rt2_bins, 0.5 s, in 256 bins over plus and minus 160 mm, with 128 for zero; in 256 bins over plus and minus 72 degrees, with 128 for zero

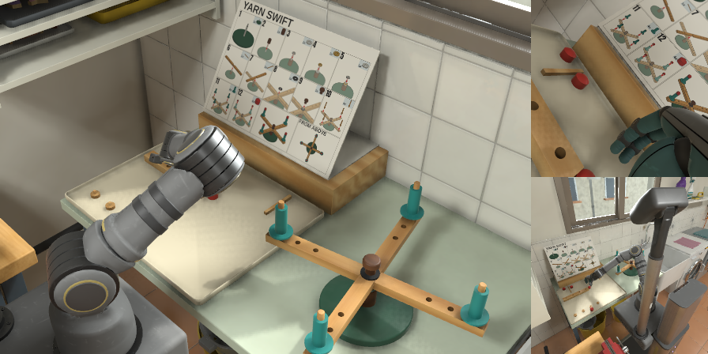R 512 215 56, 13 4 -99, 95 26 14, 38, tips 12 14 105, 18 65 105, 4 65 105. Base. Camera -265 -717 991, 57 56 -61, 70 -72 0

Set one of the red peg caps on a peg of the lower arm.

0 128 129 108 128 128 128 174 128 133 128 128 123 128 128 122 128 128 128 128
